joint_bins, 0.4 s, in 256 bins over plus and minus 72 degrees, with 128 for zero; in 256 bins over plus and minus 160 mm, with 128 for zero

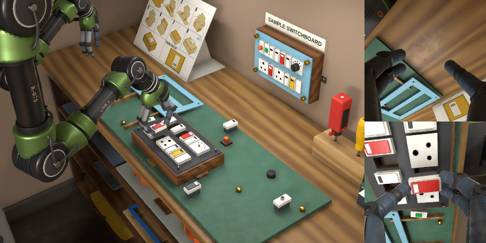R joints -22 -11 118 -15 -70 -158, 438 -109 109, 0 0 -100, -100 0 0, 39, tips 0 -28 145, 12 28 146, -12 28 146. L joints 19 -2 119 -15 -80 -159, 461 386 166, 0 0 -100, 73 69 0, 56, tips 0 37 146, 12 -36 146, -12 -36 147. Torso joints 739. Base. Camera -131 -1194 1006, 42 69 -59, 83 -55 -6

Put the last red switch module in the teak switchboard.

128 129 127 127 126 129 49 128 128 128 128 128 128 128 128 128 128 128 128 128 128 128 114 128 128 128 128 128 128 128 128 128 128 128 128 128
